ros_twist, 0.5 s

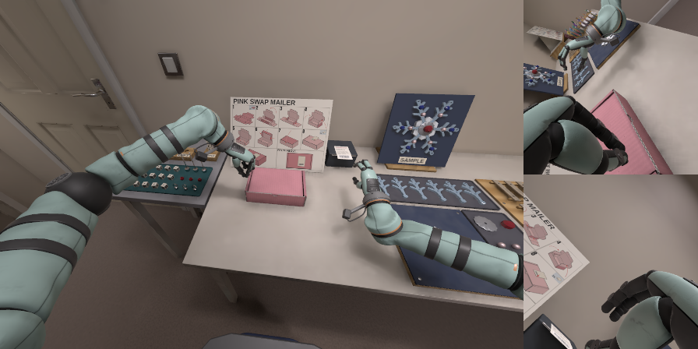R 624 -258 130, 87 1 -50, 50 0 87, 32, tips 12 17 104, 18 62 105, 4 62 105. L 565 109 149, 0 0 -100, -9 100 0, 0, tips 12 -34 104, 15 -43 105, 6 -37 58. Base. Camera 168 9 542, 71 8 -70, 10 -99 -2

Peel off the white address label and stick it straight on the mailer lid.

right_twist: {linear: {x: 0.005, y: -0.001, z: -0.003}, angular: {x: 0.00, y: 0.01, z: 0.00}}
right_gripper: {position: 0.032}
right_thumb: {thumb_x: 0.000, thumb_y: 0.000, thumb_z: 0.000}
right_index: {index_x: 0.000, index_y: 0.000, index_z: 0.000}
right_middle: {middle_x: 0.000, middle_y: 0.000, middle_z: 0.000}
left_twist: {linear: {x: 0.005, y: -0.001, z: -0.002}, angular: {x: 0.00, y: 0.01, z: 0.00}}
left_gripper: {position: 0.000}
left_thumb: {thumb_x: 0.000, thumb_y: 0.003, thumb_z: 0.000}
left_index: {index_x: 0.000, index_y: 0.000, index_z: 0.000}
left_middle: {middle_x: 0.000, middle_y: 0.000, middle_z: 0.000}
cmd_vel: {linear: {x: 0.146, y: 0.006}, angular: {z: -0.040}}
